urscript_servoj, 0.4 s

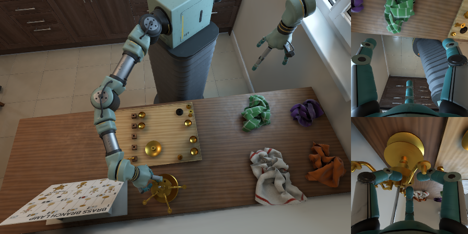R joints 62 71 -70 53 -90 76 25, 512 -616 144, 38 25 -89, -30 94 14, 34, tips 0 -26 132, 22 13 132, -21 13 132. L joints 110 29 -88 99 -113 121 -60, 471 113 397, 0 0 -100, 0 -100 0, 142, tips 0 82 147, 71 -41 147, -71 -41 147. Torso joints 466. Base. Camera 623 -553 1010, -31 25 -92, 66 75 -2
servoj([1.0791, 1.2421, -1.2274, 0.9213, -1.5714, 1.3184, 0.4439]) # right
rq_move(194) # right
set_thumb([0.000, -0.026, 0.132]) # right
set_index([0.022, 0.013, 0.132]) # right
set_middle([-0.021, 0.013, 0.132]) # right
servoj([1.9188, 0.5037, -1.5436, 1.7330, -1.9641, 2.1155, -1.0388]) # left
rq_move(0) # left
set_thumb([0.000, 0.082, 0.147]) # left
set_index([0.071, -0.041, 0.147]) # left
set_middle([-0.071, -0.041, 0.147]) # left
set_torso([0.466])
set_base([0.000, 0.000, 0.0000])

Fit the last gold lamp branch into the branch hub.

servoj([1.1030, 1.2544, -1.2303, 0.9372, -1.5890, 1.3416, 0.4520]) # right
rq_move(192) # right
set_thumb([0.000, -0.025, 0.133]) # right
set_index([0.023, 0.012, 0.132]) # right
set_middle([-0.022, 0.013, 0.132]) # right
set_base([0.000, 0.000, -0.0001])
